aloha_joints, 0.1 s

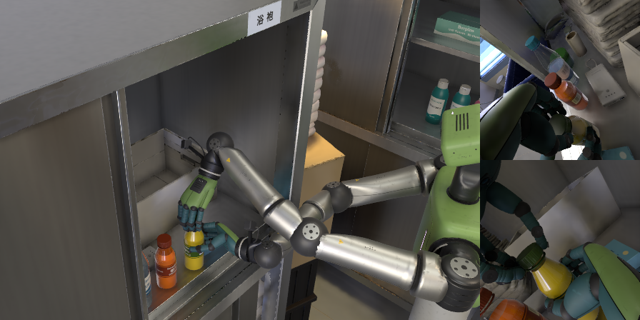R joints 74 -17 -82 54 -9 -83 169, 719 186 1124, 88 41 -24, 42 -91 0, 44, tips 15 15 124, 21 74 125, 4 75 125, -13 76 122, -28 71 110. L joints 95 3 -60 37 28 -115 87, 721 182 1196, 0 0 -100, -30 -95 0, 30, tips 15 -23 125, 21 -66 126, 4 -70 126, -12 -67 122, -28 -70 109. Camera 312 1168 2151, 22 -79 -58, -95 -30 3
[1.651, 0.057, -1.047, 0.639, 0.481, -1.998, 1.515, 0.31, 0.015, -0.023, 0.125, 0.021, -0.066, 0.126, 0.004, -0.070, 0.126, -0.012, -0.067, 0.122, -0.028, -0.070, 0.109, 1.296, -0.294, -1.424, 0.945, -0.153, -1.444, 2.945, 0.46, 0.015, 0.015, 0.124, 0.021, 0.074, 0.125, 0.004, 0.075, 0.125, -0.013, 0.076, 0.122, -0.028, 0.071, 0.110]

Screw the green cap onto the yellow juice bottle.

[1.647, 0.058, -1.047, 0.643, 0.482, -1.998, 1.516, 0.14, 0.017, -0.045, 0.119, 0.021, -0.057, 0.123, 0.005, -0.064, 0.124, -0.012, -0.062, 0.122, -0.028, -0.064, 0.109, 1.295, -0.295, -1.425, 0.943, -0.153, -1.442, 2.945, 0.30, 0.016, 0.050, 0.114, 0.020, 0.054, 0.120, 0.005, 0.065, 0.123, -0.013, 0.071, 0.121, -0.027, 0.069, 0.109]
